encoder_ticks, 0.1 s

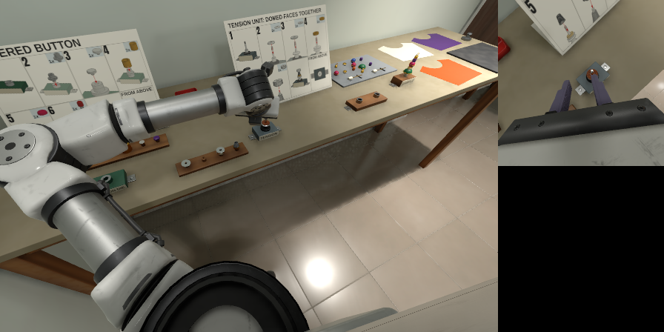R joints -45 101 82 124 114 70 -66, 747 -181 960, 62 -24 -74, -37 -93 0, 38. Torso joints 564. Base. Camera 244 -20 1351, 62 -16 -77, -26 -97 0
1539,3199,2986,3465,3348,2842,1297,38,564,0,0,2048

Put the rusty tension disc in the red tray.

1593,3197,3001,3424,3366,2842,1289,38,564,0,0,2048
